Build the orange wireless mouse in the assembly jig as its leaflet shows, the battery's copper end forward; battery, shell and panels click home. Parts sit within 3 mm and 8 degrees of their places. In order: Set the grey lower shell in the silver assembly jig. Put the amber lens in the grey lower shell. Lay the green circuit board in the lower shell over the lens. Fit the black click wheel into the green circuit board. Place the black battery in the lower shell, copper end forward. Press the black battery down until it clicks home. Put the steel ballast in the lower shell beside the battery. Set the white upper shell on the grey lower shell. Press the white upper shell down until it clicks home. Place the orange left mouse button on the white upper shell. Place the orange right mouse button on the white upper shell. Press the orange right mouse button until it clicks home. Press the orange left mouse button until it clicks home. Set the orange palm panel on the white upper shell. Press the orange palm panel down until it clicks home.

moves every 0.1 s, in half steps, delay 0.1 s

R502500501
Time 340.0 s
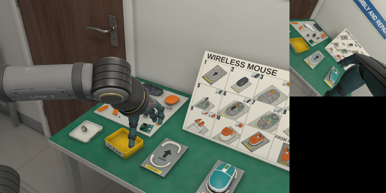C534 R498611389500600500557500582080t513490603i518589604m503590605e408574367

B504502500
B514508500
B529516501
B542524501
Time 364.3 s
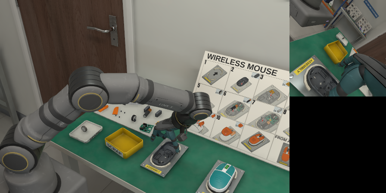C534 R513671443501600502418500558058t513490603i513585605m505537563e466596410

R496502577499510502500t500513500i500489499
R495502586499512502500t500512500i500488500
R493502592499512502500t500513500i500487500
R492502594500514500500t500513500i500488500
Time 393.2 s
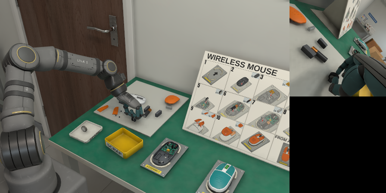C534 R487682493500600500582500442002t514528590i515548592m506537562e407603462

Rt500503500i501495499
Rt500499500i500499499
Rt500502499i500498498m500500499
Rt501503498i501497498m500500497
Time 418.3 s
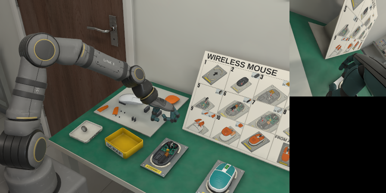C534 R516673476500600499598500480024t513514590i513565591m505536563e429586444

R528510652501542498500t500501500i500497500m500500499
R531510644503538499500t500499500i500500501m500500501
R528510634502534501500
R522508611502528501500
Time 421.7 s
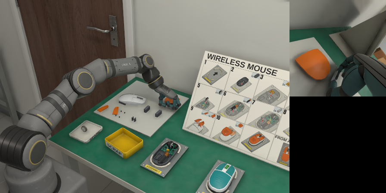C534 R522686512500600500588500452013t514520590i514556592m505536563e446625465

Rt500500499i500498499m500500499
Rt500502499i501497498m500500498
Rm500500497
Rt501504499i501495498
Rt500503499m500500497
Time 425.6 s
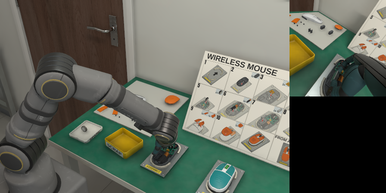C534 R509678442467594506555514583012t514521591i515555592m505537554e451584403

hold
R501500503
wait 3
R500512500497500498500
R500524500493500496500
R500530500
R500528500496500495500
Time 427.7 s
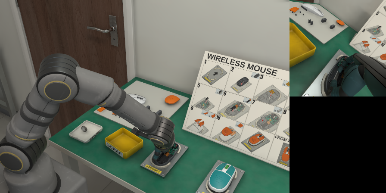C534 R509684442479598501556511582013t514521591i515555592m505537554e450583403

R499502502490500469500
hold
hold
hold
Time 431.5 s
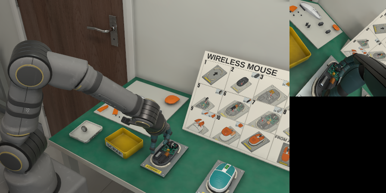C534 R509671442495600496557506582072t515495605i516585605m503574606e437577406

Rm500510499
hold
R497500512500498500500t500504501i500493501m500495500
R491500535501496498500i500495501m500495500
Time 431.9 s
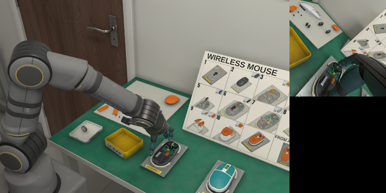C534 R509671442495600496557506582080t513490603i517590604m503589605e437577406

R480500566501492498500t500505501i500494501m500495500
R470500598501488498500t500504501m500499500
R462500624501482498500t500507501i500495501m500499500
R455502641501480498500t500501500i500499500
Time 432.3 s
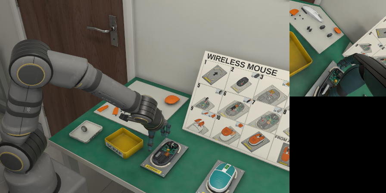C534 R507671449496600497555505583075t513495605i517583605m504584605e437577408

R454502650504480498500t500504500i500498500m500498500
R452502653504480498500t500498499i500501499
R452500653504480498500t500501500i500499500m500498500
R451500655504480498500t500498499i500501500m500499500
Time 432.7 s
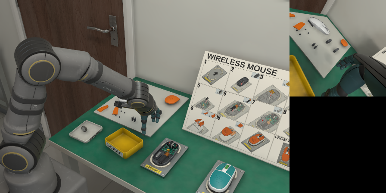C534 R500672473497600497545504589070t513499605i517580605m504582605e440579414

R451500655502478497500
R451500655504478498500
R451500655504478498500
R452500653504480498500
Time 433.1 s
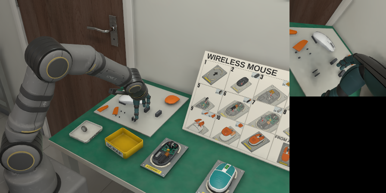C534 R493672496498600498535502594071t513497604i517581605m504582605e444582423

R453502649504480498500
R454502643504482498500
R459502625504484498500
R467500603501486498500
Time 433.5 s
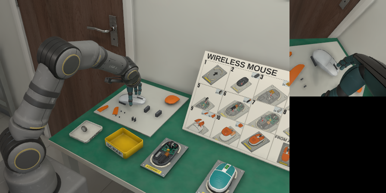C534 R486672518499600499526501597071t513497604i517581605m504582605e446588435

R476500571501490498500
R486500542
hold
hold
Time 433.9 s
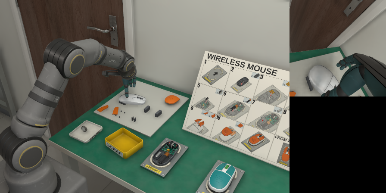C534 R482672529500600500520500598071t513497604i517581605m504582605e446591440

hold
hold
R500518500
R500534500
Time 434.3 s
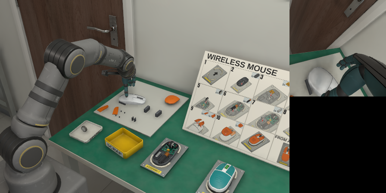C534 R482672529500600500520500598071t513497604i517581605m504582605e446591441

R498546499
R498546499
R498542499
R501536498
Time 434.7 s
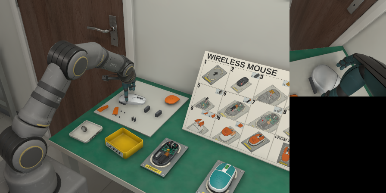C534 R481678529500600500520500598071t513497604i517581605m504582605e448593442

R501526498
hold
hold
Rt500505500i500498500m500497500
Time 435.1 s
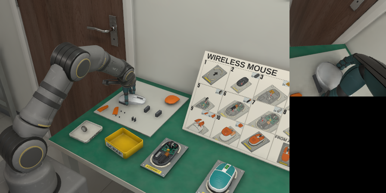C534 R481682529500600500520500598071t513497604i517581605m504582605e449595443

Rt500507500i500496500m500495500
Rt500507500m500495500
Rt499507500i500496500m500495500
Rt499507500i500496500m500495500
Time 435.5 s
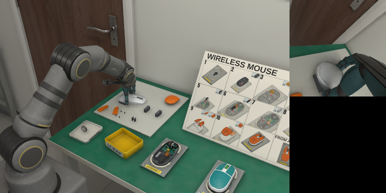C534 R481683529500600500520500598060t513504604i517577605m504576605e449595443

Rt500506500i500496500m500495500
Rt500501500i500496500m500499500
Rt500502500i501500500
Rt500506500i500498500m500499500
Rt500511500i500496500m500497500
Rt500512500i500494500m500496500
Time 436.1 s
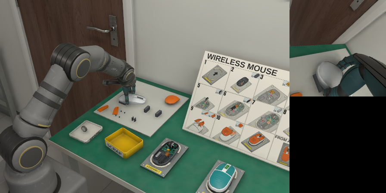C534 R481682529500600500520500598053t513508604i518575605m504575605e449595443

Ri500493500
Rt501511499i500492500m500494499
hold
hold
R500478500
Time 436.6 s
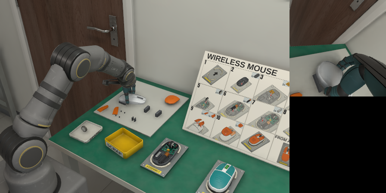C534 R481682529500600500520500598052t513509604i518574605m504574605e449595443

R500456500500498500500
R502432497
R506424487500494500500
R519434462502482501500
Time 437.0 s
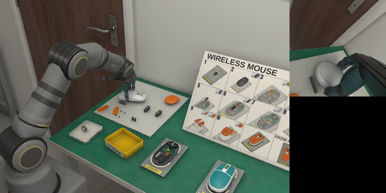C534 R481677529500600500520500598052t513509604i518574605m504574605e448593442

R533452430502466501500
R545472398502450501500
R555484375502438501500
R560492362502430501500
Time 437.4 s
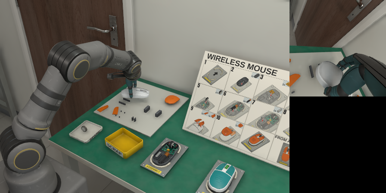C534 R487669517500600500499500600052t513509604i518574605m504574605e453590430

R564496355502426501500
R565498351502424501500
R565498351501426503500
R565500351501426503500
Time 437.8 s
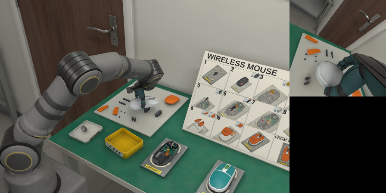C534 R496669496500600501463499593052t513509604i518574605m504574605e461593418

R565500351501426503500
R563502357501428503500
R559502366501434503500
R549502388499444502500
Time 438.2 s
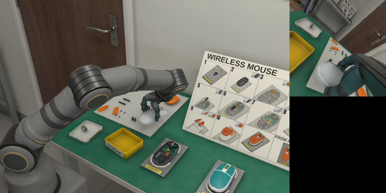C534 R505669477499600502435498576052t513509604i518574605m504574605e466597413

R539502410499456502500
R524502444
R514500468
R506500487
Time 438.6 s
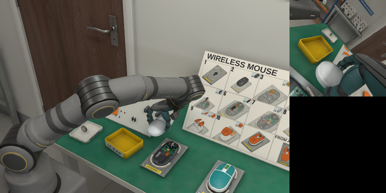C534 R510669464498600501420497560052t513509604i518574605m504574605e470602410

hold
Rt499511499m500496500
hold
R499500497
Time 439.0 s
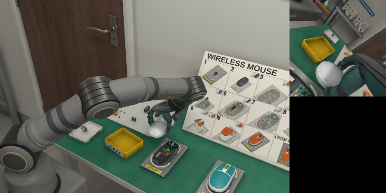C534 R511669463498600501419498559052t512509604i518574605m504574605e471603410

R502500482500498500500
R506502463
R509504441
R511506423
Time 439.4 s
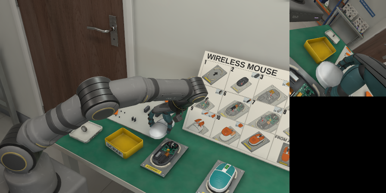C534 R511669459498600501419498558052t512509604i518574605m504574605e471602408

R512506414502498501500
R512508414
R509514426
R508520442t502511499i499493500m500495500
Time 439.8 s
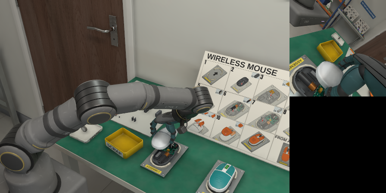C534 R513670448497600502418497558052t512509604i518574605m504574605e470602404

R504528462
R503530478
R502524489
hold
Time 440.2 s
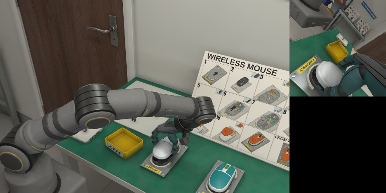C534 R514674442497600502418497558052t513509604i517574605m503574605e470602401

R500506500
hold
hold
hold
R499502502501498498500
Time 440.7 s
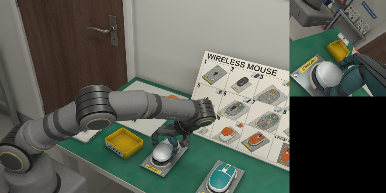C534 R514675442497600502418497558053t513508604i517574605m503574605e470603401

R499504502501496496500t499512499
R499508502
R500510500501496496500
R500510500501498498500
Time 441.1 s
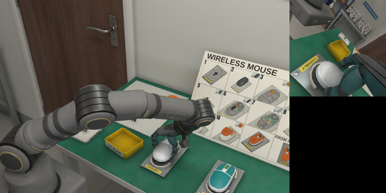C534 R514676442499600502417498556053t512508604i517574605m503574605e470603400

R499510502
R499508502
R499506502
hold
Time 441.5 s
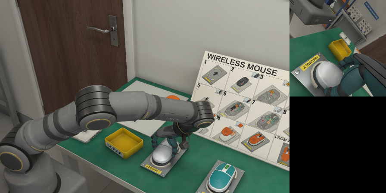C534 R514678442499600503417498556053t512508604i517574605m503574605e471603400

hold
hold
Rt500509499i500495500m501496499
Rt500503500i500498500m500499500
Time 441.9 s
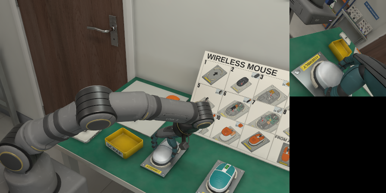C534 R514678442499600503417498556053t512508604i517574605m503574605e471603400

Rt500499500i500501500m500501500
Rt500499500i500501500m500501500
Rt500498500i500502500m500502500
Rt500498500i500502500m500503500
Rt500493500i500505500m500505500
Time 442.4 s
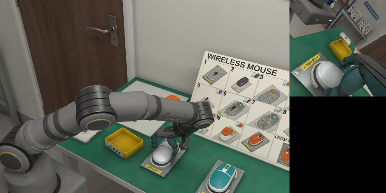C534 R514678442499600503417498556057t512506604i517576605m504576605e471603400

Rt500494500i500504500m500503500
Ri500501500m500501500
hold
R500498500
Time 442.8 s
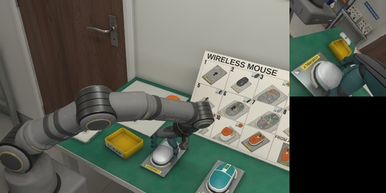C534 R514678442499600503417498556066t512500604i517579605m504579605e471603400

R500480500
R500462500
R501446503
R499446502
R499458502
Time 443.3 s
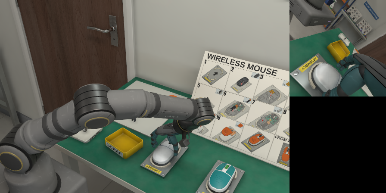C534 R514673442499600503417498556066t512500604i517579605m504579605e469601401

R500474500
hold
hold
hold
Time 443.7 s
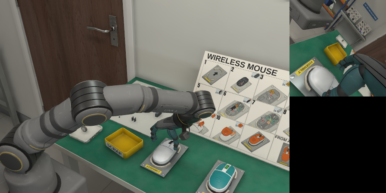C534 R513669442499600503417498556066t512500604i517579605m504579605e468600401

hold
Rt501500500
Rt514508501i501507498m500503500
Rt538529495i502521493m500512499
Rt548551481i504531485m500530495
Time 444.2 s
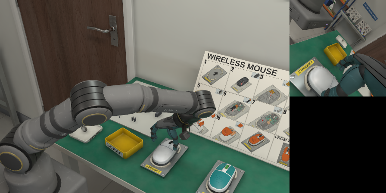C534 R514669442499600503417498556065t519503605i518582605m504580606e468600401

Rt534567466i504532480m500544483
Rt501565461i503521485m500536482
Rt487544472i502510492
Rt484522487i501505495m500503497
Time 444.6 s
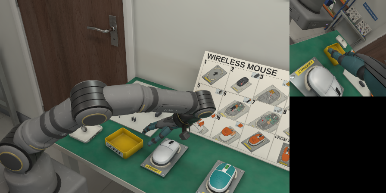C534 R514669442499600503417498556034t561573571i522616586m503624591e468600401

Rt492504499i498495506m500492506
Rt496490508i492470520m500460518
Rt491477511i492441524m500425502
Rt482466507i495432515m502422471
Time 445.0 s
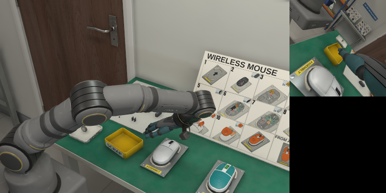C534 R514669442499600503417498556001t546577571i515593602m503589605e468600401

Rt472460497i499448503m502448461
Rt479472494
Rt487483495
Ri500496499m500499494
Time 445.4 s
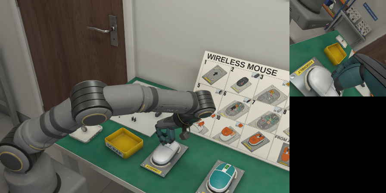C534 R514669442499600503417498556000t523542570i514544606m505537568e468600401

R501502503i500496499
R504510508498500499500t497498499i500499500
R507520514496500499500t498499499i500499500
R507526514494500498500t499499500
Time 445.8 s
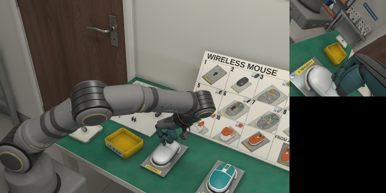C534 R514670443500600502417499556000t518538568i514541605m505536563e469601401

R504530512t499499500
R503526507
R501524503
R501522503
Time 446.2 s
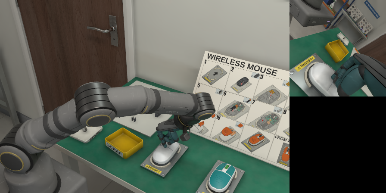C534 R514674444500600500417500556000t517537568i514540605m505536563e470602402

R500520500
R502524501
R503528499
hold
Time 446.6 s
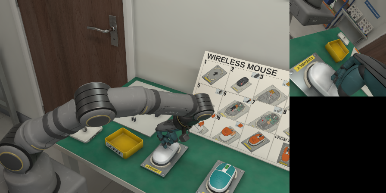C534 R514674445500600500417500556000t517537568i515537603m505536563e470603403

Ri499504502
hold
Ri499506502
Ri499505502
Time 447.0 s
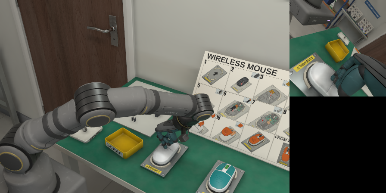C534 R514674445500600500417500556000t517536568i515536603m505536563e471603403

R505524496
R505520496i499506502
R505504496i499507502
R505486496i499508503
R505472496
R503460499i499506502
R500462500i500501500
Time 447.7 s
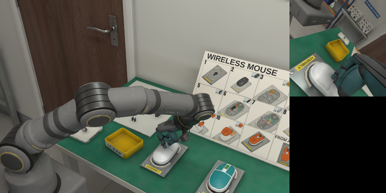C534 R515673444500600500417500556000t517537568i514543606m505536563e470602403

Ri500497499
hold
Ri500496499
Ri500498500
